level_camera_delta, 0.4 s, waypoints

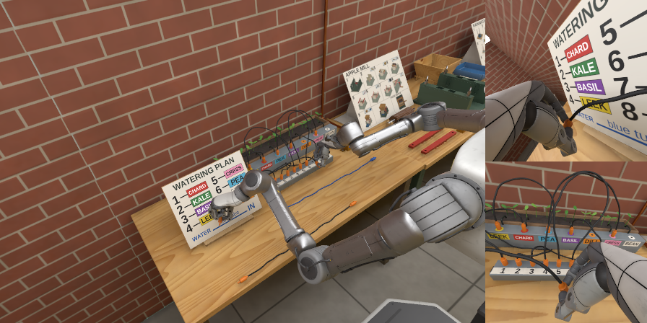R 233 884 1107, -38 90 -20, -23 12 97, 4, tips 17 34 122, 19 59 123, 7 49 68, -11 47 60. L -193 877 813, -26 96 -10, 97 26 1, 2, tips 18 -38 122, 19 -63 124, 7 -48 67, -11 -46 60. Base. Camera 1003, -7 60 80, 99 12 0

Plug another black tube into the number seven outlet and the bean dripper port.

R520495537488509518496t502510497i502491496m500499500r500500499 L515499541510486499498t502483493i503516492m500500500r500500500 B500500500
